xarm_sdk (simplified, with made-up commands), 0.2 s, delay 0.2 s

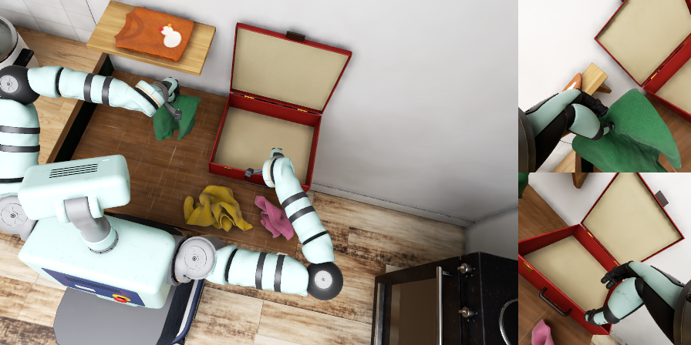R 426 -350 1044, -1 -1 -100, 100 0 -1, 52, tips 12 7 105, 18 72 105, 3 72 105. L 524 0 1127, 15 0 -99, -99 0 -15, 1, tips 13 -35 103, 19 -49 106, 4 -49 105. Base. Camera -40 -292 2036, 40 -2 -92, 23 -97 12
right.set_servo_cartesian([425.7, -349.6, 1044.4, -179.5, 0.3, 90.0])
right.set_gripper_position(553)
right.move_thumb(12.5, 6.9, 104.6)
right.move_index(18.0, 72.1, 105.3)
right.move_middle(3.0, 71.8, 105.4)
left.set_servo_cartesian([523.8, 0.0, 1127.2, -171.4, -0.1, -90.0])
left.set_gripper_position(15)
left.move_thumb(12.9, -35.0, 102.8)
left.move_index(19.0, -49.0, 105.7)
left.move_middle(4.0, -48.9, 105.3)
base.move(0.0, 0.0, 0.0)

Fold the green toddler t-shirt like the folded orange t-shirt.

right.set_servo_cartesian([425.5, -354.6, 1042.7, -179.8, 0.2, 90.0])
right.set_gripper_position(557)
right.move_thumb(12.6, 7.5, 104.5)
right.move_index(18.0, 72.3, 105.3)
right.move_middle(3.0, 72.0, 105.5)
left.set_servo_cartesian([523.6, -4.6, 1127.5, -171.3, 0.2, -90.0])
left.set_gripper_position(0)
left.move_thumb(16.8, -59.9, 89.0)
left.move_index(15.9, -28.7, 96.4)
left.move_middle(4.2, -38.0, 99.9)
base.move(-1.1, -78.8, 0.0)
